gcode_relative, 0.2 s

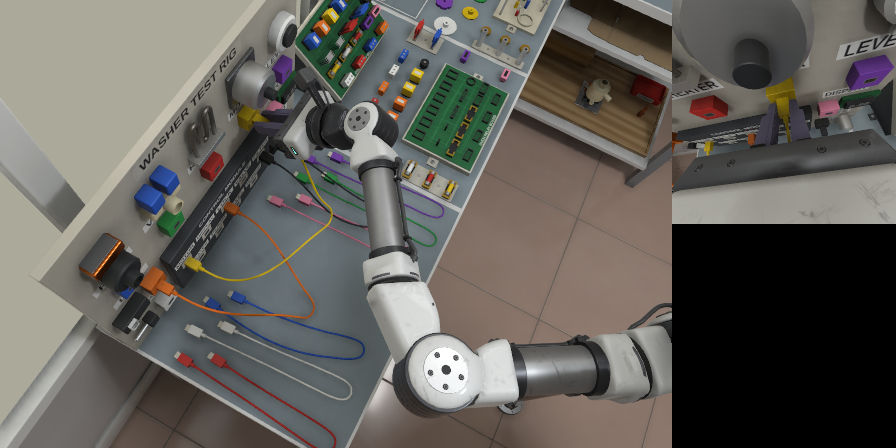R 945 117 282, 79 22 -57, 27 -96 0, 16. Camera 543 465 1095, 21 -34 -92, -72 -69 9

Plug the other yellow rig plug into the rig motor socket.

G91 G1 X0.1 Y0.2 Z0.0 A0.0 B0.0 C0.0 S25.8
